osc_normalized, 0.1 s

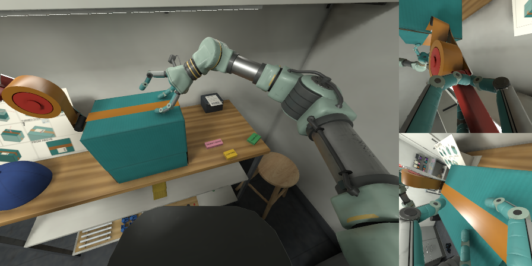R 548 160 1106, -9 83 -56, 6 -55 -83, 83, tips 0 -50 146, 43 24 147, -43 24 147. L 433 532 1195, 79 -57 -23, 42 77 -49, 13, tips 0 12 141, 7 7 136, -12 -17 145. Base. Head 0 45. Camera 105 3 1374, 71 0 -71, 0 -100 0

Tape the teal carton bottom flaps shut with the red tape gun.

[0.000, 0.000, 0.000, 0.000, 0.000, 0.000, -0.25, 0.000, 0.000, 0.000, 0.000, 0.000, 0.000, 0.000, 0.000, 0.000, 0.003, -0.002, -0.001, 0.000, 0.000, 0.000, 0.74, 0.000, 0.000, 0.000, 0.000, 0.000, 0.000, 0.000, 0.000, 0.000, 0.000, 0.000, 0.000, 0.000, 0.000]
